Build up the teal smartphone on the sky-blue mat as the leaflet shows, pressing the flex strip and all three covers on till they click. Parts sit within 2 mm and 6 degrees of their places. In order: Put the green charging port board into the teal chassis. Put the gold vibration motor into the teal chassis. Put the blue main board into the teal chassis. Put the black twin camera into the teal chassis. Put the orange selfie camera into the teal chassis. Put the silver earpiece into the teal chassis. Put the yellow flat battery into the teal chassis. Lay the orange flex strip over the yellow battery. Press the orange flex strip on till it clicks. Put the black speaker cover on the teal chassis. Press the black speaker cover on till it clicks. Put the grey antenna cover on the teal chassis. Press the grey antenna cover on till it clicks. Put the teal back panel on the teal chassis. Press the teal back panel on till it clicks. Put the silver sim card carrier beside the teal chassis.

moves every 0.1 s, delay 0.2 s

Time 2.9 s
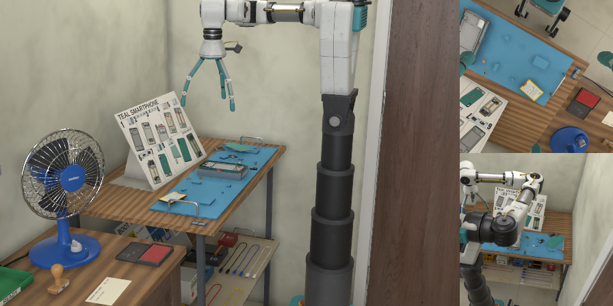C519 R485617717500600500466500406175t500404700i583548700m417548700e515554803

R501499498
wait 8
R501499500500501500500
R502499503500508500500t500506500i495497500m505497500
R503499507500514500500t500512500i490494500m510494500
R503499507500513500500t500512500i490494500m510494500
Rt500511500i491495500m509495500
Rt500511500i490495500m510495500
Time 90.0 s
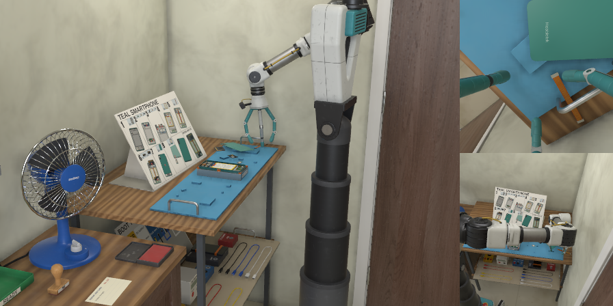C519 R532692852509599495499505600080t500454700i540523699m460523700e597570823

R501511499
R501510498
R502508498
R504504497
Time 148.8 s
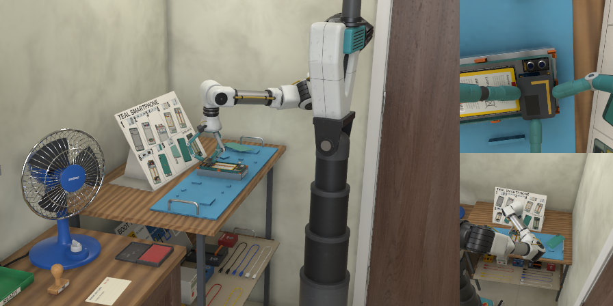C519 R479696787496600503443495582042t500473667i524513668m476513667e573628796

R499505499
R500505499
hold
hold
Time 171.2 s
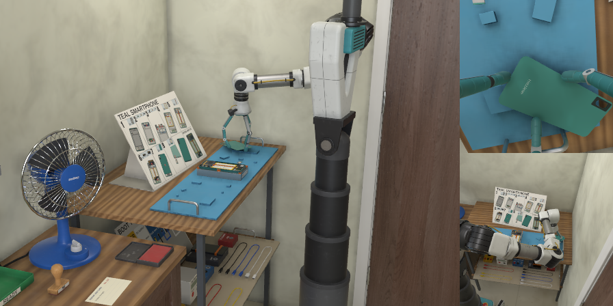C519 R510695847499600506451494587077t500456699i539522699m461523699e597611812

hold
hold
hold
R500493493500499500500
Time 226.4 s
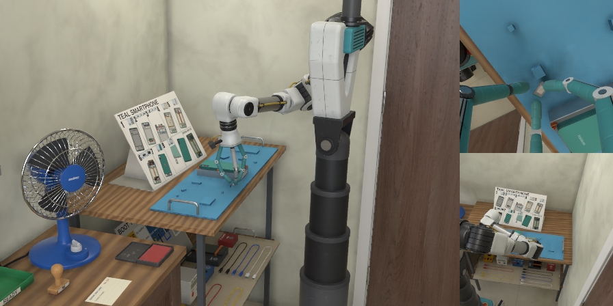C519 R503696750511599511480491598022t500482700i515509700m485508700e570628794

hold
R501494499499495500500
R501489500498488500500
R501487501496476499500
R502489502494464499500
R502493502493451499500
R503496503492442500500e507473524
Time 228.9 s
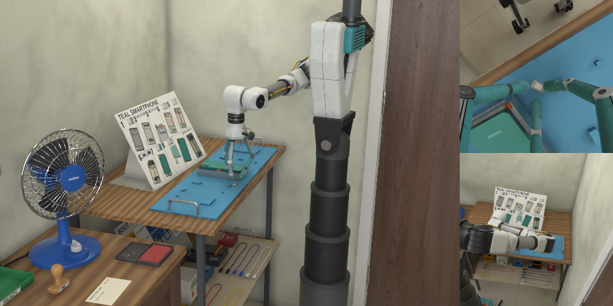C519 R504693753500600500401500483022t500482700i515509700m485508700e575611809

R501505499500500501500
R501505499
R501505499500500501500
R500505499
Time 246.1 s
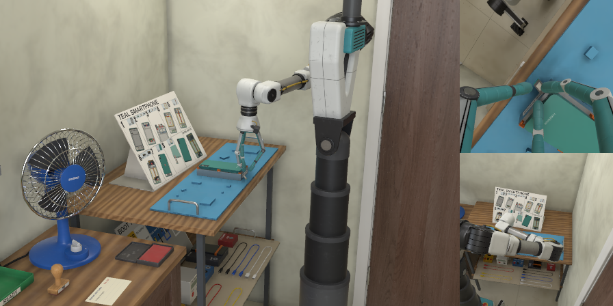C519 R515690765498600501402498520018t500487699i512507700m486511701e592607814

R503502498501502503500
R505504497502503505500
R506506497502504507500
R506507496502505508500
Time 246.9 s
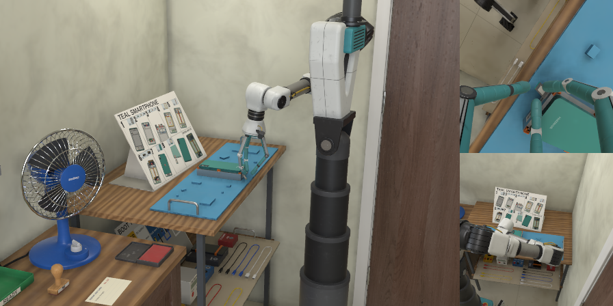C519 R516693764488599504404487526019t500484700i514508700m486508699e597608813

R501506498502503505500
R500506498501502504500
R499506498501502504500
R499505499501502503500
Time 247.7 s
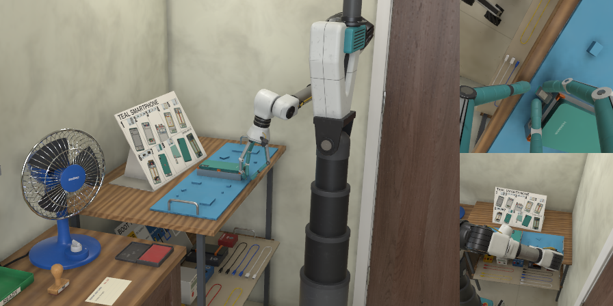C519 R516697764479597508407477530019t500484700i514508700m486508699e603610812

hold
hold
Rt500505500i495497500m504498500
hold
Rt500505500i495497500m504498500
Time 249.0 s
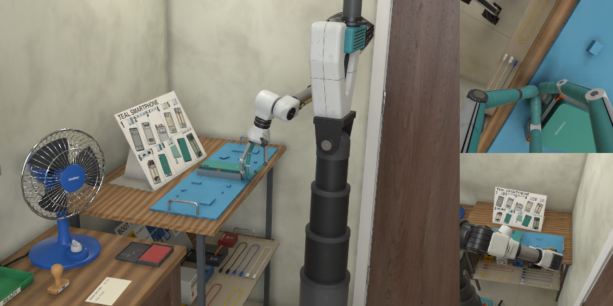C519 R516698764477597508408476531003t500496699i509504700m491504700e603611811

Rt500501499i492497497m507498497
hold
Rt500501500
Rt500501500m507498498
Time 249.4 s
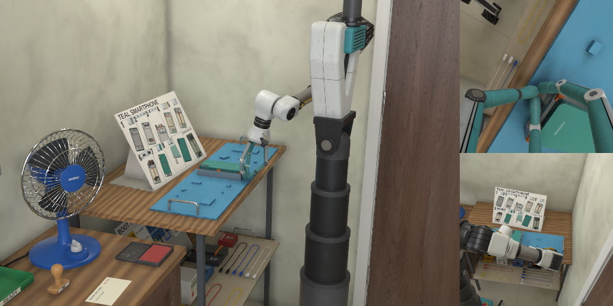C519 R515698764477597508408476531003t500496698i508503700m490503700e603611811

hold
Rt500502499i491496497m509497497
R501499499
Rt500501500i492497498m507498498
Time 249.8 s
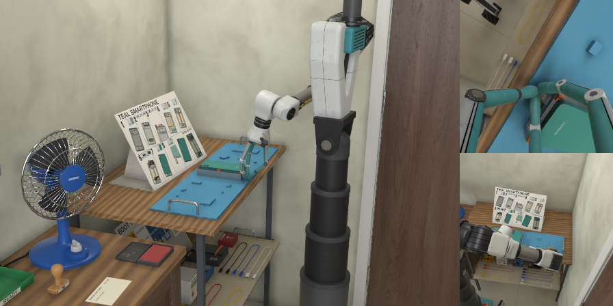C519 R515698764477597508408476531003t500496698i508503700m490503700e603611811

R502498498i492497497
R502497497
R501496496t500501499
R501496496
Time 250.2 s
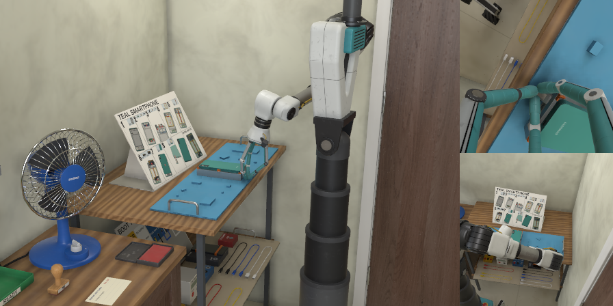C519 R516698764478597508408476531002t500496699i508503700m491503700e603611811

hold
hold
hold
hold
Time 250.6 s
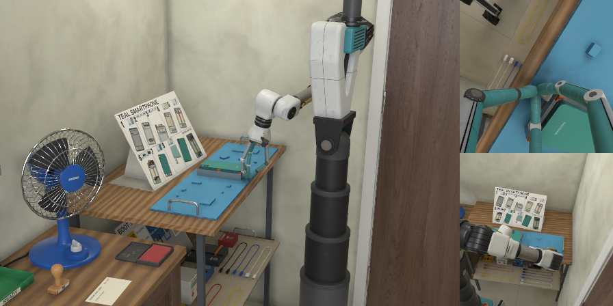C519 R516697764477597508408476531000t500495698i506503699m493503699e603611811

R500499498t500493501i504503500m496503500
R500499498499500499500t500489501i508505500m493505500
R499500497499500497500i507505500
R499500497498500496500
R499501496498500495500
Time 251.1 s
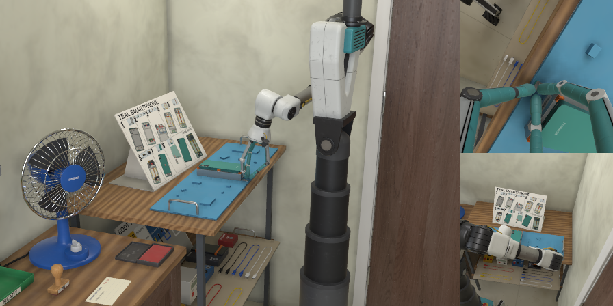C519 R516697763478597508408476531009t500489699i509505699m490505699e603611811

R499500496498499496500
R499500497499499496500
hold
R500500498500500498500
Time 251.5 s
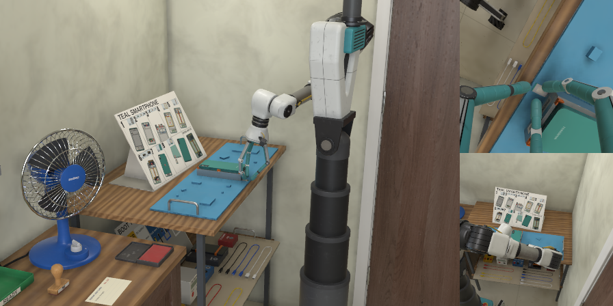C519 R516697762483598505407482531019t500484699i513508699m486508699e600611811

Re499496503
hold
hold
hold
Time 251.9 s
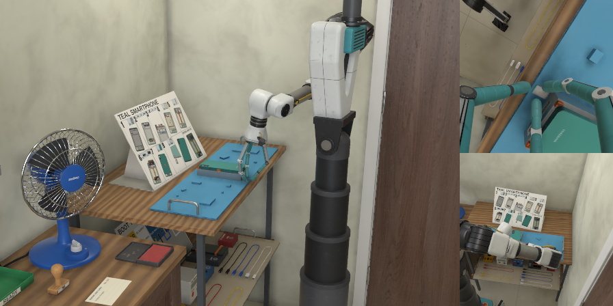C519 R516698762485599505406484531019t500484699i513508699m486508699e599612811

hold
R500499498499501499500
R500499498499502498500
R499499499498504495500
R498499500497507493500
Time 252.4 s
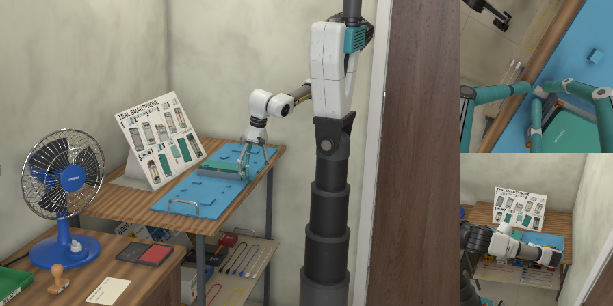C519 R516698762485599505406485531019t500484699i513508699m486508699e598611812

R497499500497508491500
R497499500497508491500
R498500499497507493500
R499501499498505495500
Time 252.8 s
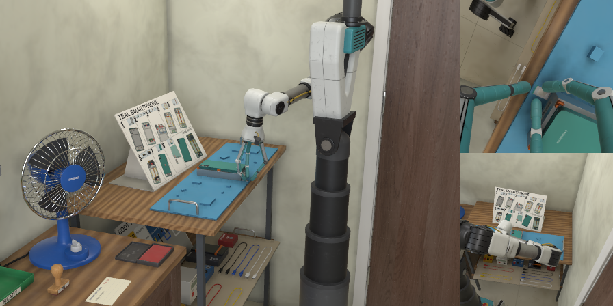C519 R516698762494600502408493538019t500484699i513508699m486508699e594612811

R500501499499503497500
R500502499
hold
R500502498
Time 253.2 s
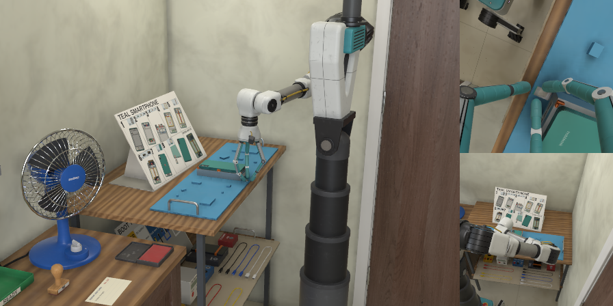C519 R516699762499600500410499543019t500484699i513508699m486508699e592612811

hold
R500499499
Rm501501501
Ri501500501
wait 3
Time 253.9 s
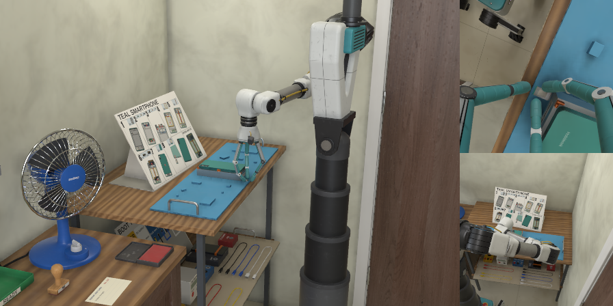C519 R516699762500600500410500544018t500484699i513508699m486507700e591613811

Rt500501500i499499500m502500500
Rt500504500i496498500m505498500
Rt500504500
R501500498t500504500i495498500m505497500
Rt500504500i495498500m505497500
Rt500504500i496497500m506497499
R501500497t500504500i495497500m506497499
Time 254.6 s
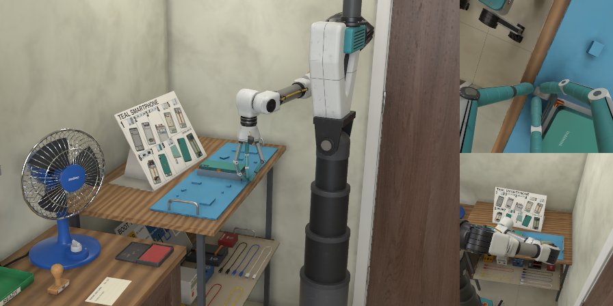C519 R516699762500600500410500544011t500489699i509506700m489506700e591613811

Rt500504500i499500499m503499499
Rt500504500
Rt500502499i494497497m506497497
Rt500503498i490495497m510495496
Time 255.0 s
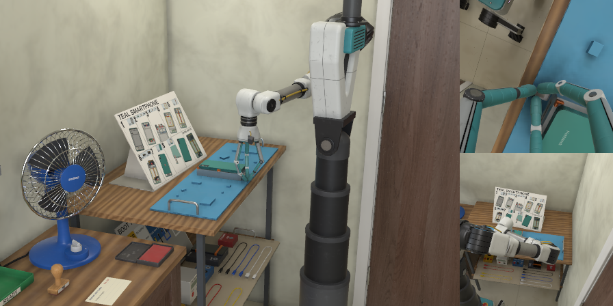C519 R516698762500600501410499544005t500494699i508503700m489506701e591613811

hold
hold
hold
R501499499
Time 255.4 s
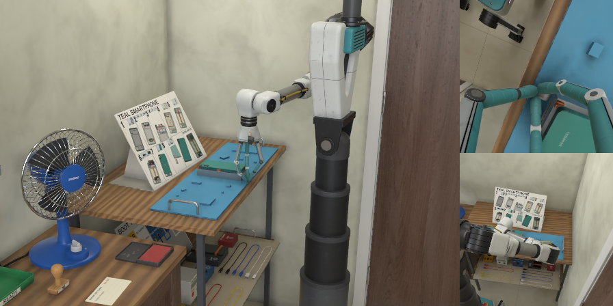C519 R516699762500600500410500544003t500496698i508503700m489505700e591613811

R501497499
hold
hold
hold
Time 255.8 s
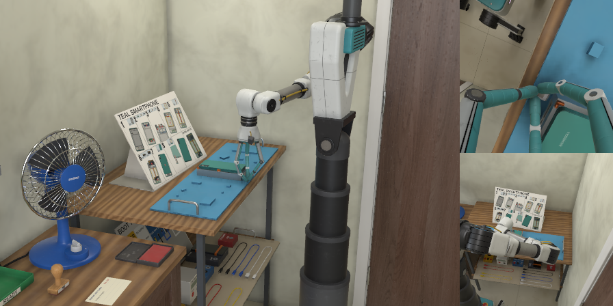C519 R516699762500600500410500544003t500496698i508503700m490504700e591613811

Rt500501500i491497497m508498498
R500498499
R501496499
R501495499t500503499i490496497m509497497
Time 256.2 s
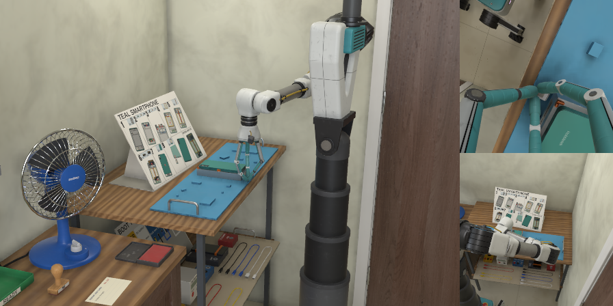C519 R516698762500600500410500544003t500496698i508503700m490503700e591612811

R501493499
R501492499500499500500t500501499i491497497m508498497
R501491500500498500500
R501491500500497500500
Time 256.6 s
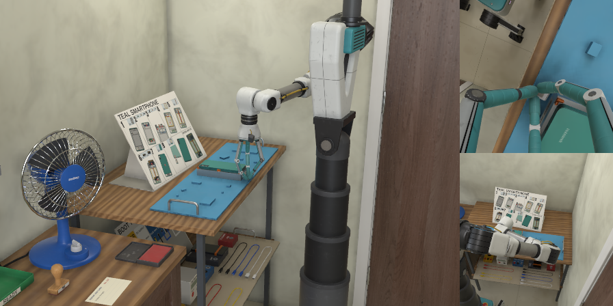C519 R516697762500600500410500544003t500496698i508502700m490503700e592612811

R501491501500497500500t500503499i490497496m509498497
R501491501500497500500
R500491501500497500500
R500492501501497500500t500501500i491498497m508499498
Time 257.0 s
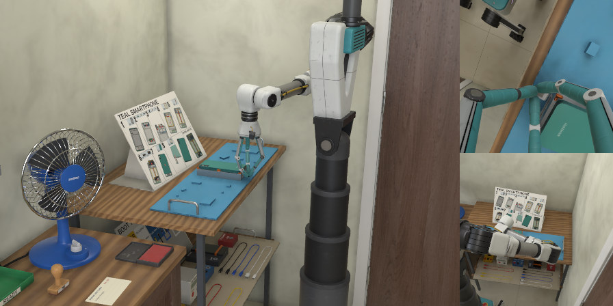C519 R516694763500600500409500541003t500496698i508502700m490503700e592611812

R500493501
R500495500500498500500
hold
R500497499500499500500t500502499i490497496m509497497
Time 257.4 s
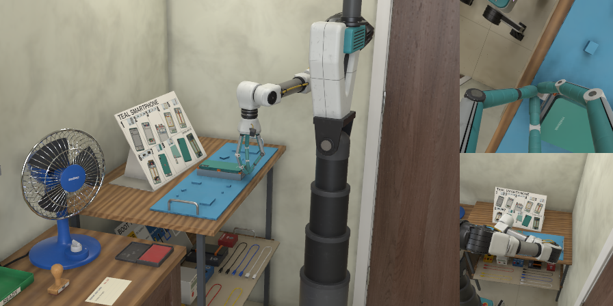C519 R516692764500600501407499538003t500496698i508502700m490503700e592609813

hold
Rt500501500i491497497m508498498
Rt500501500
hold
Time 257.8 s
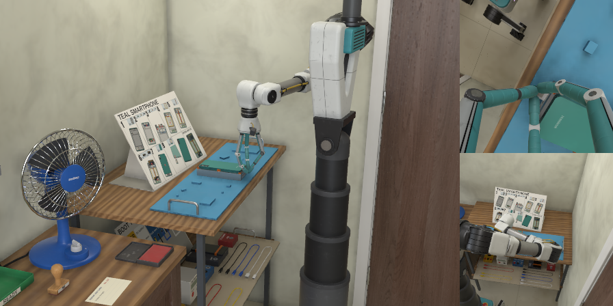C519 R516691764500600500407499537003t500496698i508502700m490502700e592609813

Rm508499497
hold
R500499499500499500500
R499499500500498500500
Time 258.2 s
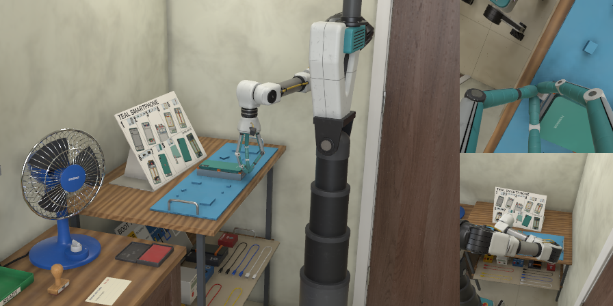C519 R516691764500600500407499537003t500496699i508502700m490502700e592609813

R498499500500497500500t500503499i490497496m509498497
R497500501500496500500
R496500501500495500500
Rt500502499
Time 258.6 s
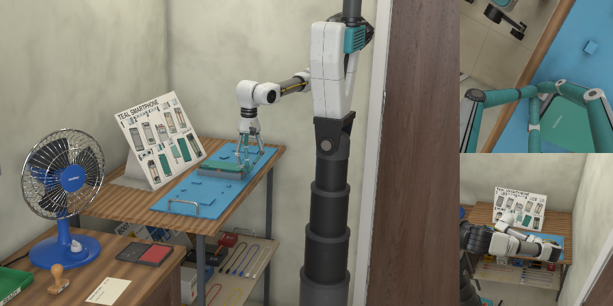C519 R515691764500600500406500535003t500496698i508502700m490502700e592609813

R497499500500497500500
hold
hold
hold
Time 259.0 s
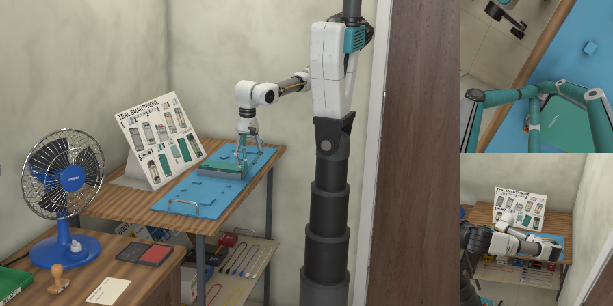C519 R514691764500600500405500531003t500496698i508502700m490502700e591609813

Rt500501500i491497497m508499498
hold
hold
hold
hold
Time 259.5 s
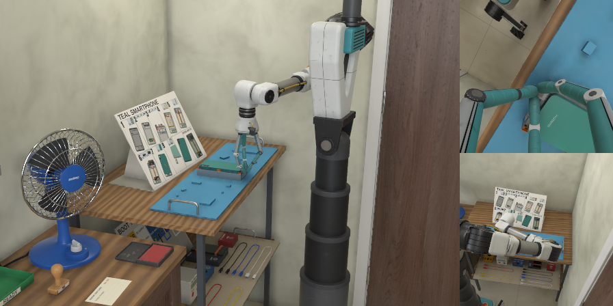C519 R514691765500600500405500530003t500496698i508502700m490502700e591609813

R500499499
R499499500
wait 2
R499498499
hold
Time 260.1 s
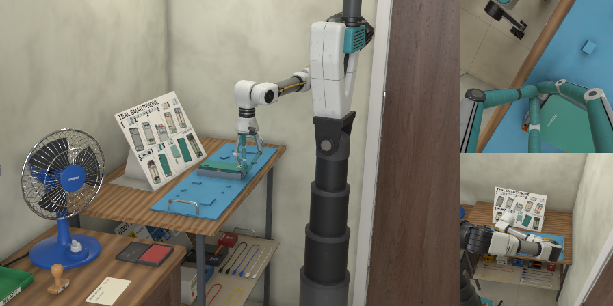C519 R514691765500600500405500530003t500496699i508502700m490502700e590608813

R499499499
hold
Rt500502499i490497496m509498497
hold
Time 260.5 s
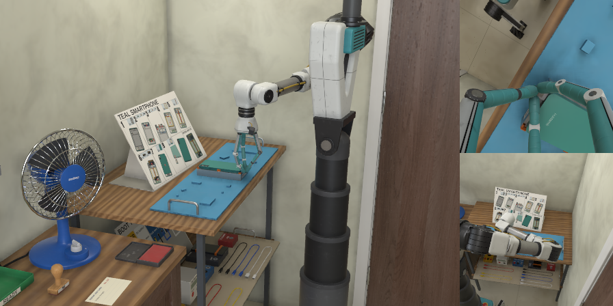C519 R513691765500600500405500530003t500496699i508502700m490502700e590608813

hold
R500499499
R499498499
hold
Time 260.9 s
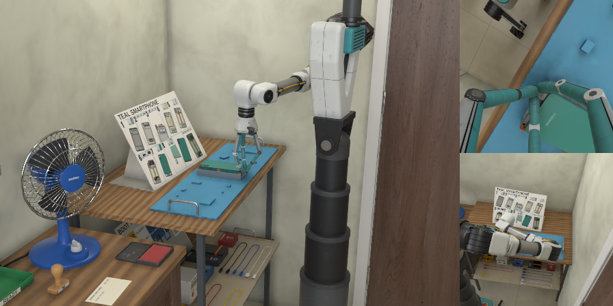C519 R513691765500600500405500530003t500496698i508502700m490502700e590609813

R498499499t500501499i491498497m508499497
R498499499t500501499
Rt500501500
hold
R500499499
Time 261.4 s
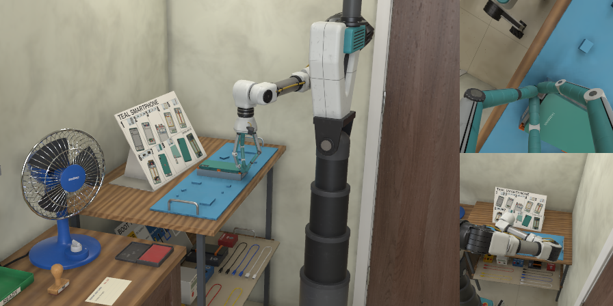C519 R513691765500600500405500530003t500496698i508502700m490502700e590609813

Rt500502499i490496496m509498497
hold
hold
Rt500501500i491497497
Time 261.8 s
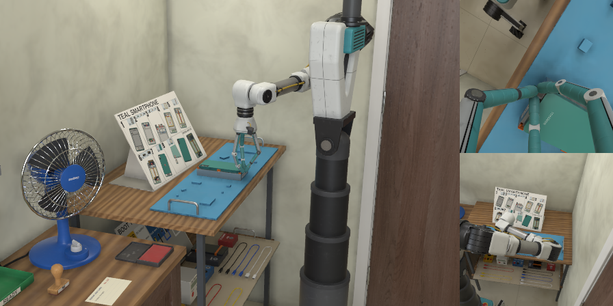C519 R512691765500600500405500530003t500496698i508502700m490502700e589609813

Rt500497500i496500498m505501498
Rt500493501i501503499m501503499
Rt500492501i503504499m499504500
Ri503504500m499504500
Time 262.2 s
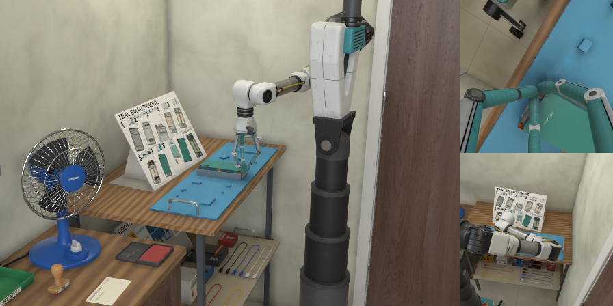C519 R512691765500600500405500530003t500495698i508502700m490502700e589609813

hold
Ri502503501m498503501
R500499500i502503501
R501499500t500498500i504504501m496504501
R501499499i504505501
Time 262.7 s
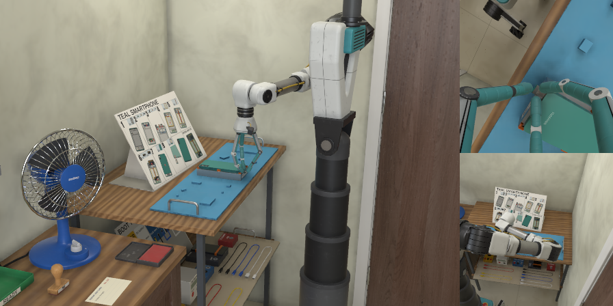C519 R513691765500600500405500530011t500487699i510505699m490505699e589609813

R502499499i504505501m496504501
R502499498
R502499498
R502499498
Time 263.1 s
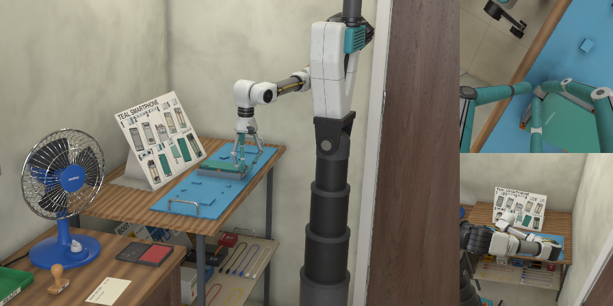C519 R513691765500600500405500530017t500486699i513507699m487507699e590608813

hold
hold
Ri501501501m501499500
hold
Rt500496500i504502500m498500499
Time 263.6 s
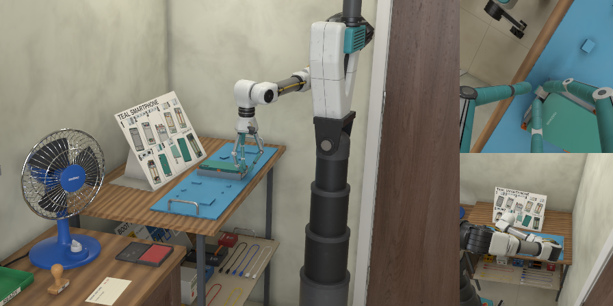C519 R514691765500600500405500530019t500486699i514509700m486509700e590608813

R500495498501500501500t500490501i510506500m493504500
R501492498501500502500t500486501i515509500m488506500
R500491499502500505500t500487500i513507500m488507500
R498492500503501508500i505502500m492504500
R497495500505501513500
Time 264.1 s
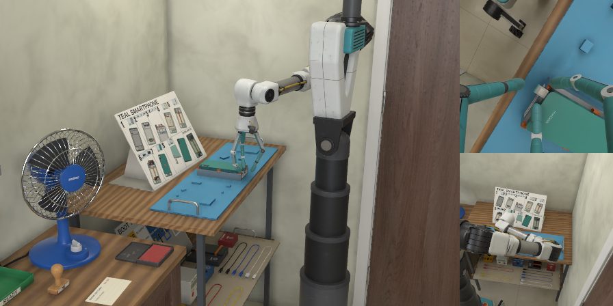C519 R514690765498600501405498530043t500473700i526516700m477513700e591608813

R496498500506501516500i499499500
R497500500506501517500
R497501499505501517500
R498503499504501513500
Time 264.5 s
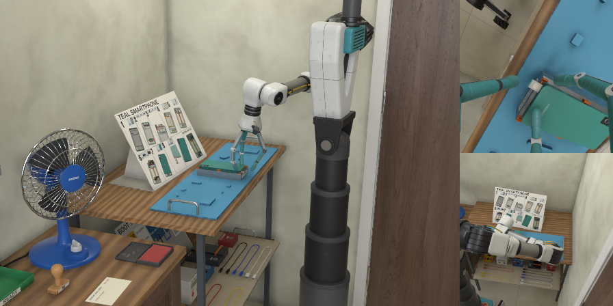C519 R511689766484599506406483531052t500468700i529517700m472516700e596608813

R499505498503501508500
R500505499502500505500
R499505499501500503500
hold
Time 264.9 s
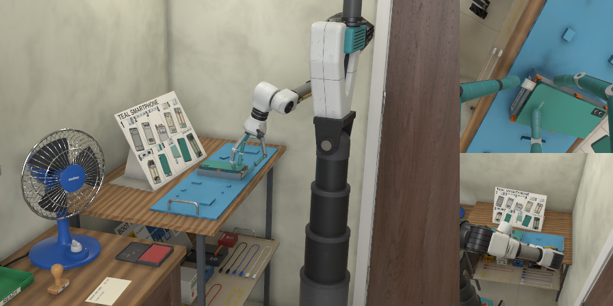C519 R510690766471595510410469531052t500468700i529517700m472516700e602609813

hold
hold
hold
R500499499
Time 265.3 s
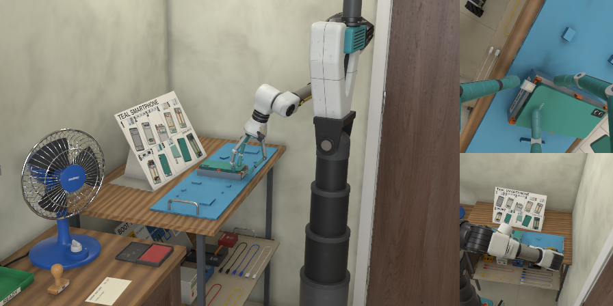C519 R509691766469595511411467531052t500468700i529517700m472516700e603610812

R498499500501500501500
R496498501
R494498501
R493497502
R494497502
R494498502
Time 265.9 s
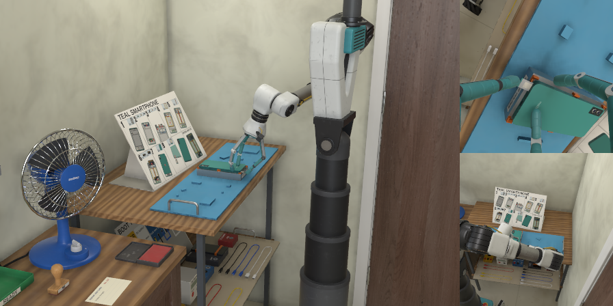C519 R508691767468594511411466531053t500468700i529517700m472516700e603610812

R494498502
R493498501e497496503
R493498501e497495503
R494499501
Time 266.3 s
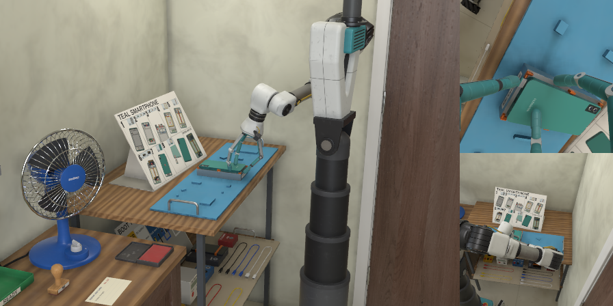C519 R506690768468594511411466531053t500468700i529517700m472516700e602610812

R494499501
R493499501
R493499502
hold
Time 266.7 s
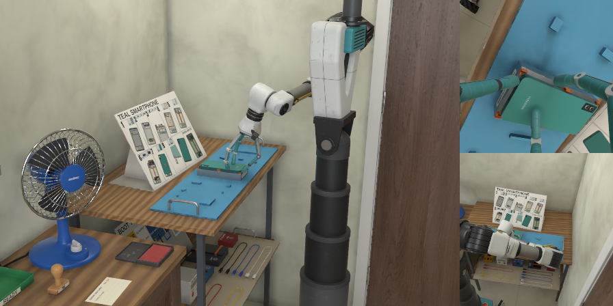C519 R504690769469594511411467530054t500466700i529517700m472516700e599610812

R498500500t500504500
R500499499500500500500t500506500
R500500499500500501500t500507500
Rt500508500
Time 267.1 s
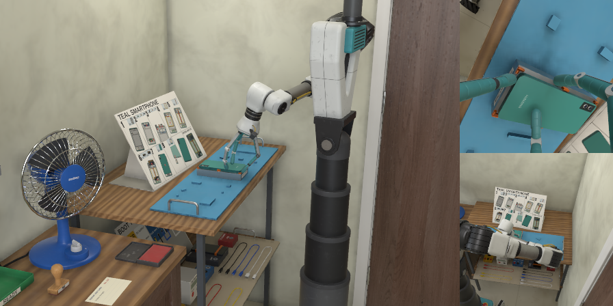C519 R503690769469594511411467530056t500463700i529517700m472516700e599610812

Rt500508499
Rt500508499
Rt500508499
Rt500509499
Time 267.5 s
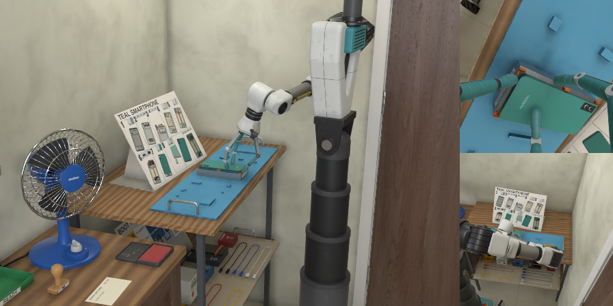C519 R503690769469595510410467530054t500465700i529517700m472516700e599609812

R501500499t500509498
R504499498
R506498497t500509498
R508494496m499501500
R507489496500500500500t500497500i505503500m494504500
R505483497499500497500t500487500i510506500m490506500
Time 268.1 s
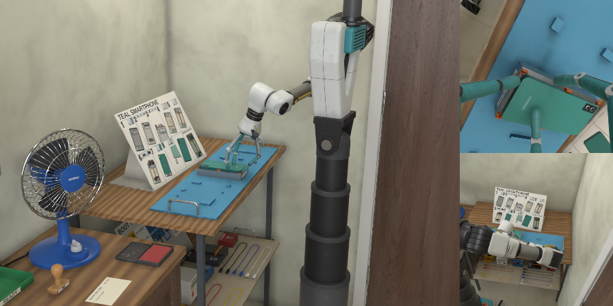C519 R504690769469594511411467530051t500470699i529517700m472516700e600609812

R501474498498501493500t500482501i511506500m490506500
R499466499497501489500t500487501
R498458499496500487500m497502500
R499454498495500485500
